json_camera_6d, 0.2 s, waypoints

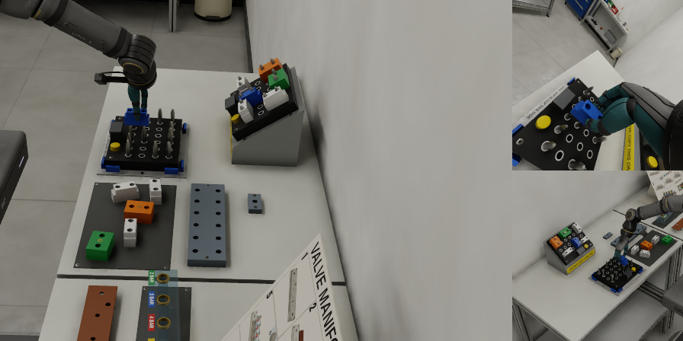R -263 -130 1567, -8 84 54, -2 -54 84, 17, tips 13 25 104, 18 55 105, 3 55 105. Base. Camera 880, 8 -83 -55
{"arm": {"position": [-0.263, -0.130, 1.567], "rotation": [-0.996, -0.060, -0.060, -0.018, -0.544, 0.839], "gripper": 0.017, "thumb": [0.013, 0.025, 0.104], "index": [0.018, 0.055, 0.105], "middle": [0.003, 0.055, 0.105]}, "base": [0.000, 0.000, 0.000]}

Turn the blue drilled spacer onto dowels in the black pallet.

{"arm": {"position": [-0.263, -0.128, 1.575], "rotation": [-0.996, -0.040, -0.081, -0.045, -0.554, 0.831], "gripper": 0.003, "thumb": [0.014, 0.038, 0.100], "index": [0.017, 0.046, 0.102], "middle": [0.003, 0.051, 0.104]}, "base": [0.000, 0.000, -0.001]}
